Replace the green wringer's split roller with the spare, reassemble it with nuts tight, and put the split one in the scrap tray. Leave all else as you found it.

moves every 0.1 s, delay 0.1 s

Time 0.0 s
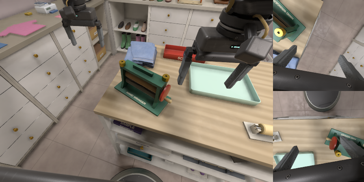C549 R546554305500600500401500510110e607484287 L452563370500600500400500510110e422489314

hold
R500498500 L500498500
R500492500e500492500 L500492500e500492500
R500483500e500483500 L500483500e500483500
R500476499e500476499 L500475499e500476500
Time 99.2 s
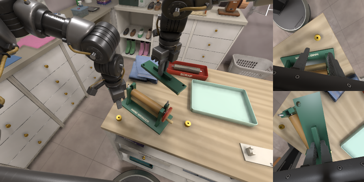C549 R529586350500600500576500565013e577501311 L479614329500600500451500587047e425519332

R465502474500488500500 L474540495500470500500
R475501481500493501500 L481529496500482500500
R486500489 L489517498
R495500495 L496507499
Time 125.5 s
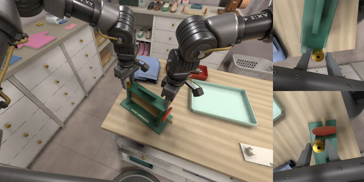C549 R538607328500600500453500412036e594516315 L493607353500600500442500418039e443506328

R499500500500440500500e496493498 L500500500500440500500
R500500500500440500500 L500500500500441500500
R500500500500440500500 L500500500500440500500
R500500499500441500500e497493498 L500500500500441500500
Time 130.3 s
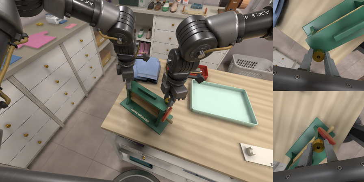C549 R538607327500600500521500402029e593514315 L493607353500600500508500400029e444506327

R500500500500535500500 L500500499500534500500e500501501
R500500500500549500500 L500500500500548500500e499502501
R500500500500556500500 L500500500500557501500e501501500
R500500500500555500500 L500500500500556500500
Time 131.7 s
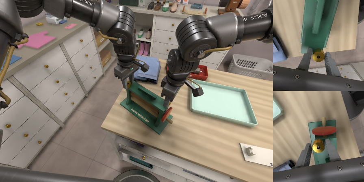C549 R538607327500600500453500412036e594516315 L493607353500600500442500419036e443507328

R500500500500440500500e497491497 L500501499500440500500
R500500500500441500500 L500500500500441500500
R500500500500441500500 L500500500500441500500
R500500499500441500500 L500500500500441500500e496509504
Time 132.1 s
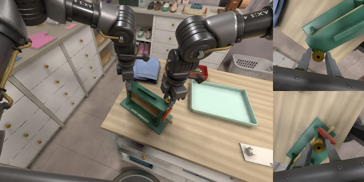C549 R538607328500600500533500406036e592513314 L493607353500600500521500402036e441512330

R500499500500441500500 L500500500500442500500
R500499500500440500500 L500500500500440500500
R500500500500440500500e497492497 L500500499500440500500
R500500500500441500500 L500500500500441500500e498505502
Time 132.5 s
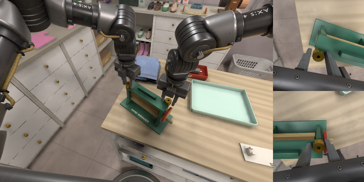C549 R538607328500600500592499461036e591512314 L493607353500600500587500450036e439516332

R500500500500441500500 L500500500500441500500e500500500
R500500499500440501500 L500500500500440500500e500499500
R500500499500440501500 L500500499500441500500e500498499
R500499500500441500500 L500499500500441500500
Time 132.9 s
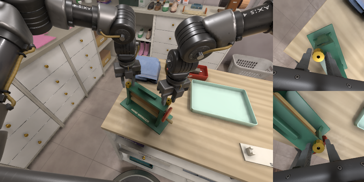C549 R538607328500600500591500542036e590508313 L493607353500600500595500531036e438518333

R500500500500441500500 L500500499500441500500e501500500
R500500500500441500500 L499500500500441500500e501500500
R500500500500440500500 L500500500500440500500e500500500
R500499500500440500500 L501500500500440500500e500500500
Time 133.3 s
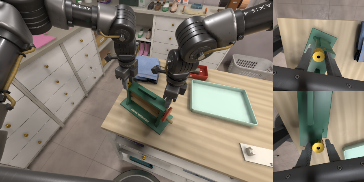C549 R538607328500600500530500595036e589506312 L493607353500600500542500591036e438517332

R500500500500441500500 L500500500500441500500
R500500500500441501500 L500499500500441500500e501498499
R500500500500440500500 L500500500500440500500e500500500
R500499500500448500491 L500499500500448500490
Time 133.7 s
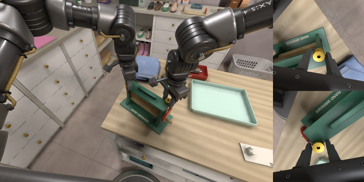C549 R538607328500600500450500586036e588504311 L493607353500600500461500592036e438518333

R500500499500487500500e497497499 L500500499500487500500
R500500500500530500500 L499500500500529500500e502492497
R500500500500554500496 L500500499500554500500
R500500500500560500500 L500500499500560500500
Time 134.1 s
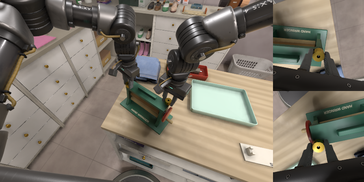C549 R538607328500600500431500572030e587502310 L493607353500600500441500580029e439518333

R500500500500560500500 L500500499500559500496
R500500500500560500500e504506502 L500500499500560500500e506487495
R500500500500559500500 L500500500500559500500
R500500500500559500500 L500500500500560500500
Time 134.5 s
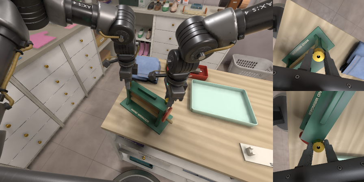C549 R538607327500600500507500600029e589505312 L493607353500600500519500598029e440513331

R500500500500559500500e503506502 L500500500500559500500e507488494
R500500500500560500500 L500500500500559500500
R500500501500560500500 L500500500500559500500
R500500501500559500500e502505502 L500500500500559500500
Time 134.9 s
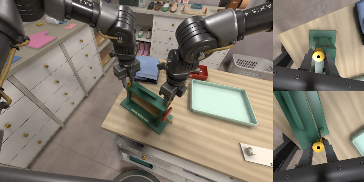C549 R538607327500600500579500562029e590508313 L493607353501600500586500551029e442508329

R500500501500559500500 L500500500500560500500e503496498
R500500501500559500500 L500500500500560500500e500501501
R500500501500560500500 L500500500500560500500
R501500501500560500500 L500500500500559500500e500500500
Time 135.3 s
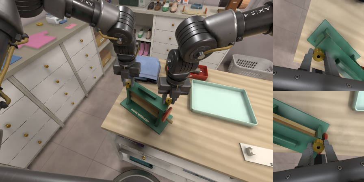C549 R538607327500600500599500484029e591510313 L493607353500600500596500471029e444506328

R501500501500559500500 L500500500500559500500e500501500
R501500501500559500500 L500500500500559500500e499502501
R501500501500560500500 L500500500500560500500
R501500500500560500500 L500500500500559500500e499501501
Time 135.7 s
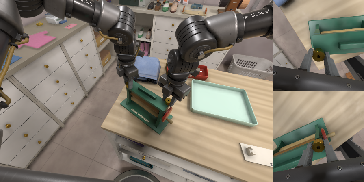C549 R538607327500600500554500416029e593513314 L493607353500600500543500410029e444506327

R501500500500560500500 L500500500500559500500
R501500500500560500500e502504501 L500500500500560500500e499502501
R501500500500559500500 L500500499500560500500
R501500500500556500500 L500500499500556500500
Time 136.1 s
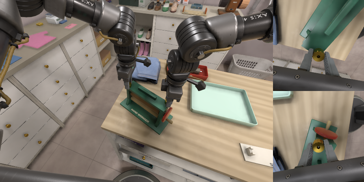C549 R538607327500600500474500403029e594516315 L493607353500600500462500407029e444506327

R501500500500536500500 L500500499500536500500
R501500500500515500500 L500500499500515500500
hold
hold
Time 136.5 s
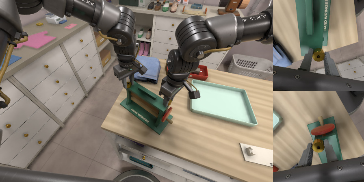C549 R538607327500600500429500430029e594518316 L493607353500600500420500440029e445504326

R501500500500477500510e498494498 L500500499500477500510
R501500500500454500507 L500500499500453500507
R501500500500441500500 L500500499500441500500
R501500500500439500500 L501500500500439500500
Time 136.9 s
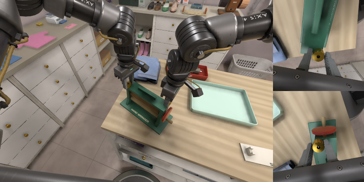C549 R538607328500600500451500413031e594516315 L493607353500600500441500419039e444506327

R500500500500440500500e496493498 L501500500500440500500
R500500500500440500500 L500500500500441500500
R499500499500440500500 L499500500500440500500
R499500499500441500500e496493498 L500500500500441500500
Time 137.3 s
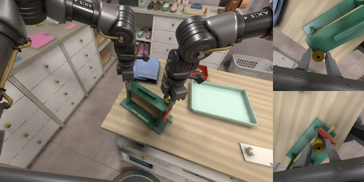C549 R538607328500600500534500406036e593514314 L493607353500600500522500402036e441511330

R500500500500441500500 L500500500500441500500
R501500500500441500500 L500500500500441500500
R500500500500440500500 L500500500500440500500
R500499500500440500500e496492497 L500500500500441500500e500503502
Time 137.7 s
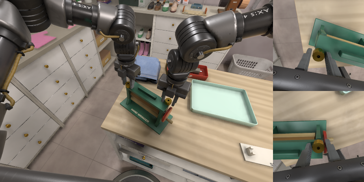C549 R538607328500600499592500461036e592511314 L493607353500600499587499450036e438516332

R500499500500440500500 L500500500500440500500e501499500
R500500499500440500500 L500499499500440501500e501499500
R500500499500441501500 L500500499500441500500e501499500
R500500500500440501500 L500500500500441500500
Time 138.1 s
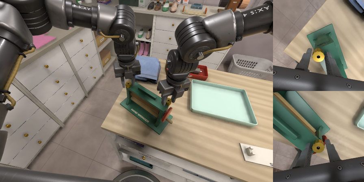C549 R538608327501600500586500551036e590508313 L493607353500600500592500540036e438518333

R500500501500441500500 L500500500500441500500e501498499
R500500500500441500500 L500500500500441500500
R500499500500440500500e496492496 L500499500500440500500e501501500
R500499499500440500500 L500500499500440500500e501499500
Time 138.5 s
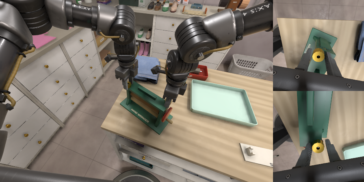C549 R538607328500600500530500595036e589506312 L493607353500600500542500591036e438518333

R500500500500441500500 L500500500500440500500
R500500500500441501500 L500500500500441500500e501498499
R500500500500441500500 L500500500500441500500
R500500500500448500491 L500499500500448500491e501501500
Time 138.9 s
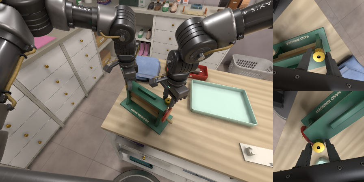C549 R538607328500600500449500586036e588504311 L493608353500600500461500592036e438518333

R500500499500487500500 L500500499500487500500
R500500500500530500500e501501501 L499500500500529500500
R500500500500554500500 L500500500500554500500
R500500500500559500500 L501500500500560500500
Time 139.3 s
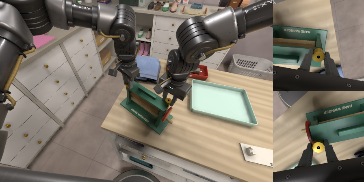C549 R538607328500600500439500579029e587503311 L493607353500600500449500586029e439517332

R500500500500559500497 L501500500500559500497e505488495
R500500500500559500500 L501500500500559500500
R500500500500559500500e503505502 L500500499500559500500
R500500500500560500500 L500500499500560500500
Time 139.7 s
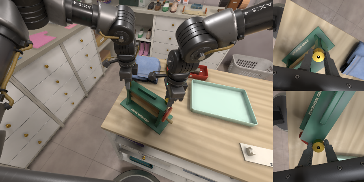C549 R538607328500600500507500600029e589506312 L493607353500600500519500598029e440513331

R500500500500560500500 L500500499500560500500e508487494
R500500501500560500500 L500500499500560500500
R500500501500559500500e502505502 L500500499500559500500
R500500501500559500500 L500500499500559500500e505494497
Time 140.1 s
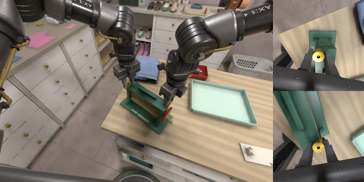C549 R538607327500600500579500562029e590508313 L493607353501600500586500551029e442508329

R500500501500559500500 L500500499500559500500
R500500501500561500500 L500500499500560500500e501500500
R500500501500559500500 L500500499500559500500
R501500501500559500500 L500500499500559500500e500502501
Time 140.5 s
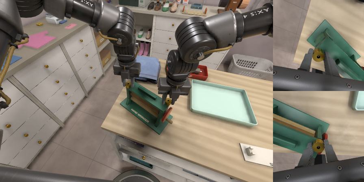C549 R538608327500600500599500483029e591511314 L493608353500600500596500471029e444506328

R501500501500560500500 L500500499500560500500e500501500
R501500501500560499500e501504501 L500500499500560500500e499502501
R501500501500560499500 L500500499500560500500e501500500
R501500501500559499500 L500500499500559500500e500501501
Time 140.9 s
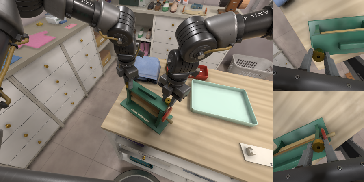C549 R537607327500600500554500416029e593513314 L493607353500600500543500410029e444506327

R501500500500559500500 L500500500500559500500
R501500500500560500500 L500500500500559500500e500500500
R501500500500560500500 L500500500500560500500e499500500
R501500500500556499500 L500500500500555500500
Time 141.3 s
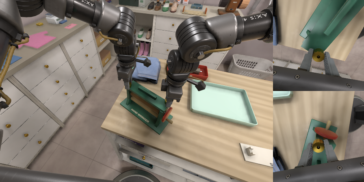C549 R537608327499600500474500403029e594516315 L493608353500600500462500408029e444506327

R501500500500537499500 L500500500500537500500
R501500500500515500500
hold
hold
